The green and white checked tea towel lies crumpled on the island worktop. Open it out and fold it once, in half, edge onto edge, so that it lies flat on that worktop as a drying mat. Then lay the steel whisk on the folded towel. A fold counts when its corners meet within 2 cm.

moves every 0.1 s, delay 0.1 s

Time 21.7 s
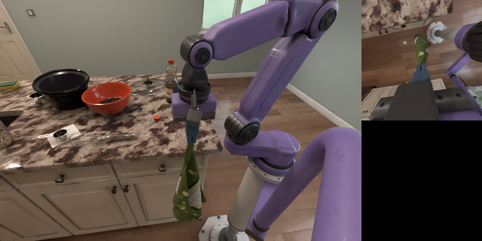C539 R506580327500600500599500513002e568513352

hold
hold
hold
hold
hold
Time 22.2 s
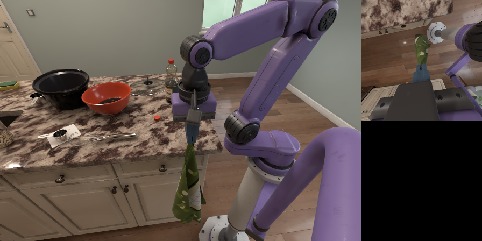C539 R506580327500600500599500513002e568513352

hold
hold
hold
hold
hold
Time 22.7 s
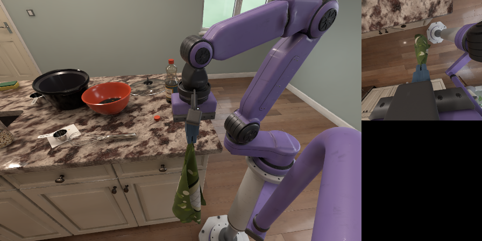C539 R506580327500600500599500513002e568513352

hold
hold
hold
hold
hold
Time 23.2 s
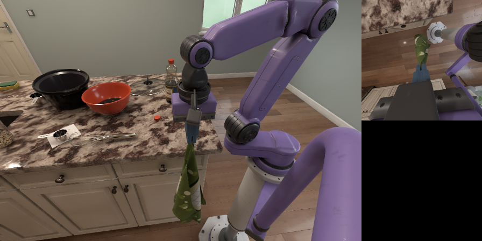C539 R506580327500600500599500513002e568513352

hold
hold
hold
hold
hold
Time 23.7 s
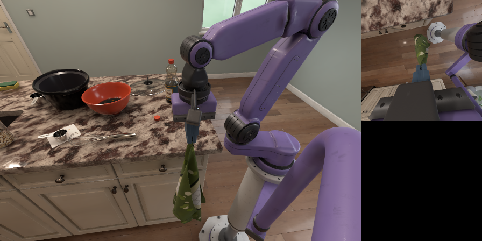C539 R506580327500600500599500513002e568513352

hold
hold
hold
hold
hold
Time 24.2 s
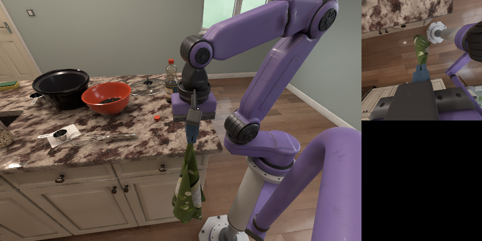C539 R506580327500600500599500513002e568513352

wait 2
R508510502499510497500
R515520504497520495500
R517524504496524495500
R517523504496525495500
R517523504496524494500
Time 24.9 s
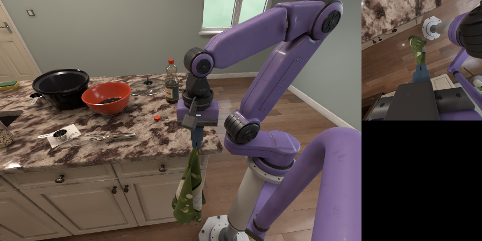C539 R511588329505600495599494489002e570513351

R516522504496523494500e505501500
R510515503498516496500e499499514
R506508502499509498500e493496527
R505506501499506499500e492495529
R505506501499506499500e493496522
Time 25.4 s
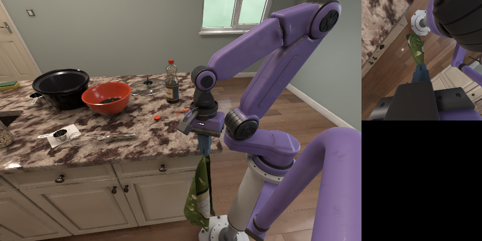C539 R518597331510599487588485455002e570513359

R505505500499506498500e494496515
R504505500499506498500e494496512
R503505501499506499500e495497511
R505507501498507499500e495496510
R508511502498511497500e494495512
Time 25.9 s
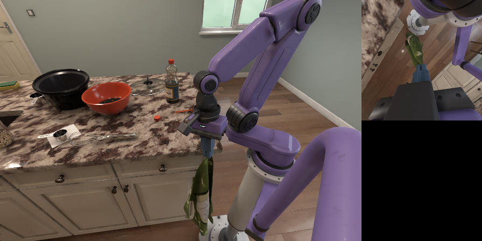C539 R520600331511598485582482446002e567511364

R511514503498515496500e492494511
R512517504497518496500e494495509
R513519505496521496500e496496505
R514520508496521495500
R513520512497516496500
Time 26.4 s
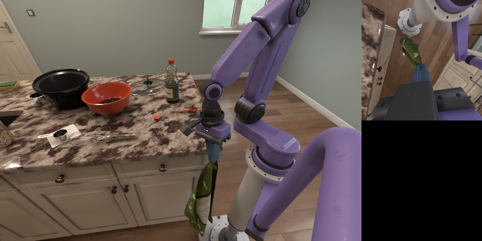C539 R527610333512596475558473423002e563508369

R512520515498510497500
R511519518498506497500
R510518520498504498500
R510518522499503498500
R509517523499503498500
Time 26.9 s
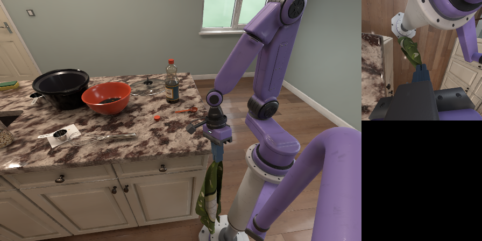C539 R533621343513594469543466416002e559510369

R509517522499504498500
R508517522499504498500
R506515523499503498500
R502512523499502499500
R497507522
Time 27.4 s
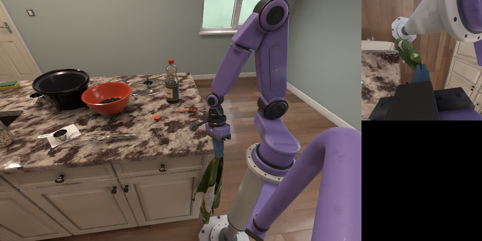C539 R537630355514593465536462415002e552514374

R493503521
R490501521e491501511
R489500521
R489500521
R489500521
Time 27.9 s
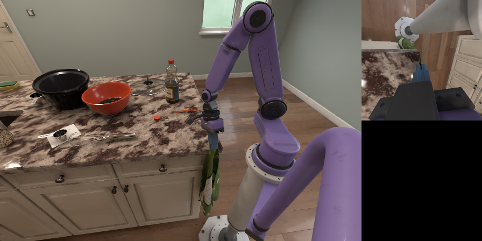C539 R533631366514593465536462415002e549515380

R489500521
R488500521501500500500
R486500522502499500500
R485500523502497501500
R483500524503495501500
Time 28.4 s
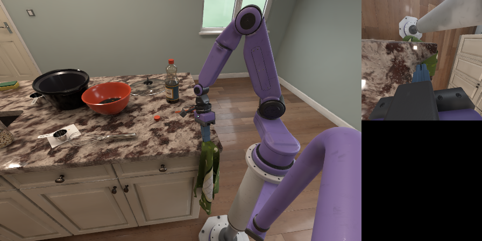C539 R525631379514593467537464415002e546518387

R481500525504494502500
R481500525503494502500
R482500525503494502500
R482500524504494502500
R481499524504494502500
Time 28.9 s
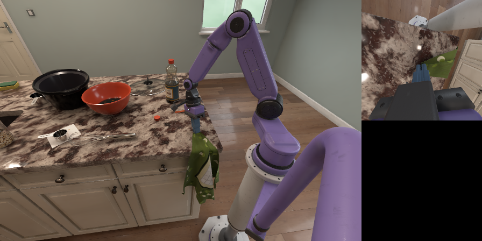C539 R515631393515595473548470417002e541521391

R481499525503494501500
R484500521503495501500
R491500511
hold
hold
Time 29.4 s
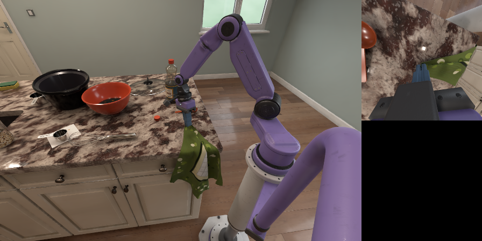C539 R508631402515597479555474420002e537524394

hold
hold
hold
hold
hold
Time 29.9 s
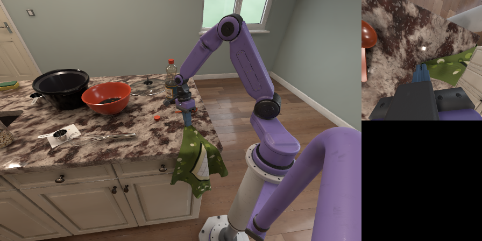C539 R508631402515597479555474420002e537523394

hold
hold
hold
hold
hold
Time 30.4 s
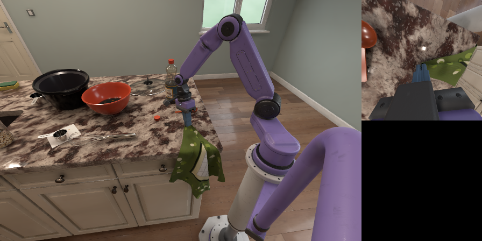C539 R508631402515597479554474420002e537523394

hold
hold
hold
hold
hold
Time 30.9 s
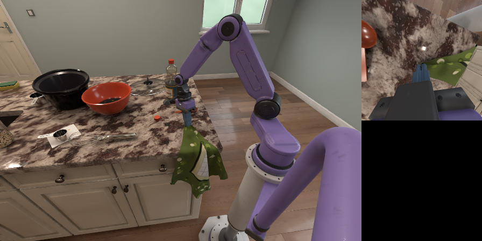C539 R508631402515597479554474420002e537523394

hold
hold
hold
hold
hold
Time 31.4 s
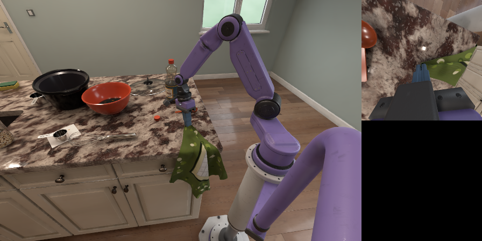C539 R508631402515597479554474420002e537523394

hold
hold
hold
hold
hold
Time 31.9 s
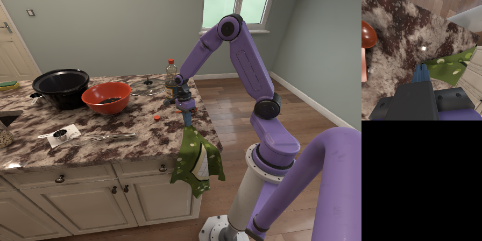C539 R508631402515597479554474420002e537523394

hold
hold
hold
hold
hold
hold
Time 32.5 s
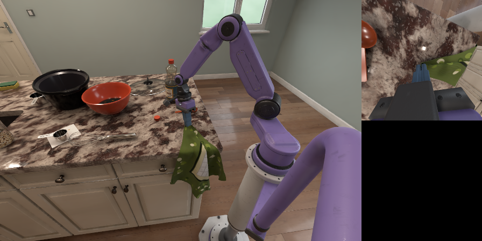C539 R508631402515597479554474420002e537523394

hold
hold
hold
hold
hold
R502499498499499500500
